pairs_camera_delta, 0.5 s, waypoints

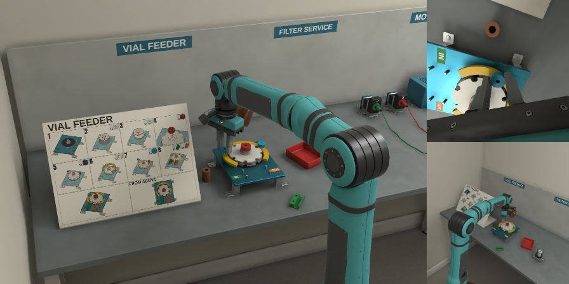R 37 19 1711, -2 85 53, -75 -36 55, 25. Camera 1012, 2 -85 -53

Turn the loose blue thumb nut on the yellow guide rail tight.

position x=+0 y=+1 z=+0 rotation rx=-1.4 ry=+58.4 rz=+36.4 grip=-10
